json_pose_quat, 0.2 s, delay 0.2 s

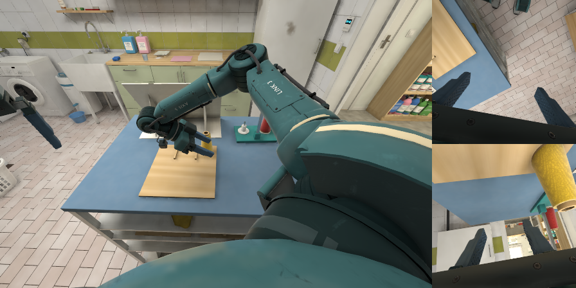R 398 -318 136, -45 -65 -61, 82 -57 -1, 62. L 460 69 318, 0 0 -100, 0 100 0, 110. Base. Head -44 42. Camera 90 -58 509, 54 -52 -67, -69 -72 0
{"right": {"position": [0.398, -0.318, 0.136], "rotation": [0.201, 0.794, 0.419, -0.392], "gripper": 0.062}, "left": {"position": [0.460, 0.069, 0.318], "rotation": [0.000, -0.001, 1.000, 0.000], "gripper": 0.110}, "base": [0.000, 0.000, 0.000], "head": [-0.766, 0.731]}

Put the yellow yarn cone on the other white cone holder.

{"right": {"position": [0.441, -0.348, 0.141], "rotation": [0.310, 0.643, 0.618, -0.330]}}
